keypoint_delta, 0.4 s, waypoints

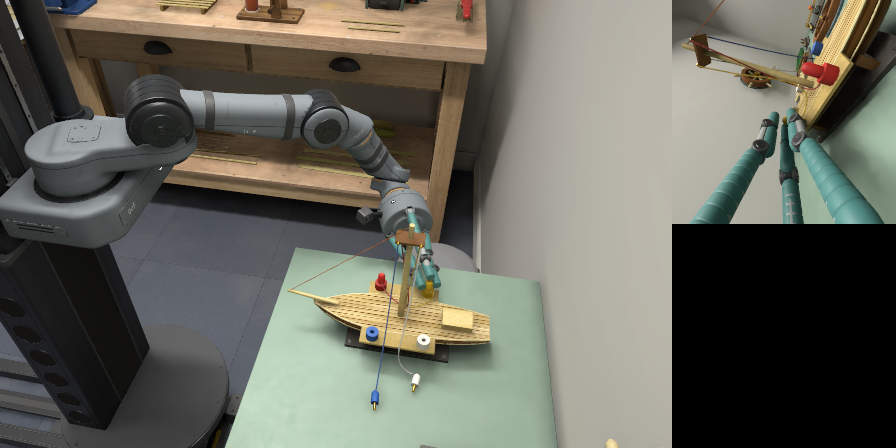R 163 712 639, 15 -2 -99, -84 52 -14, 15. Base. Camera 801, 0 67 74, 100 0 0

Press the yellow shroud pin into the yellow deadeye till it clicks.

R500499500509493502491503498 B500500500
